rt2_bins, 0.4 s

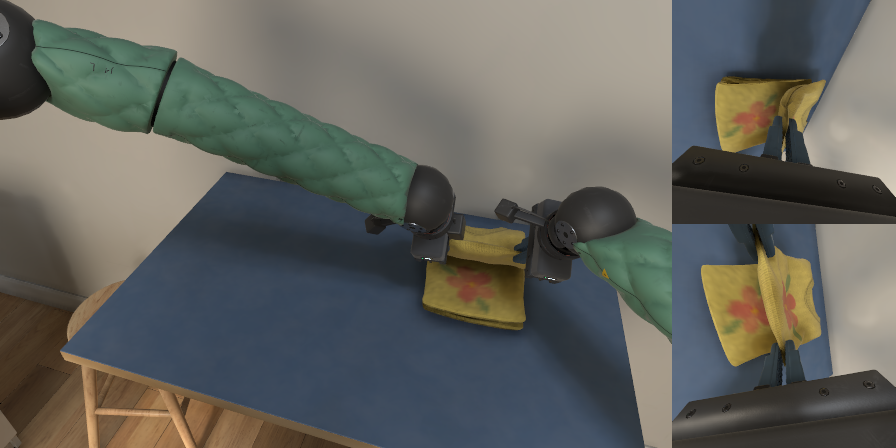R 917 -292 134, 55 29 -79, 80 11 59, 7. L 905 -165 129, 60 -12 -79, 80 11 60, 7. Camera 239 -243 669, 73 30 -61, 38 -92 0

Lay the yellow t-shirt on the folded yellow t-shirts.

0 107 124 103 129 121 127 244 107 125 105 129 122 128 245
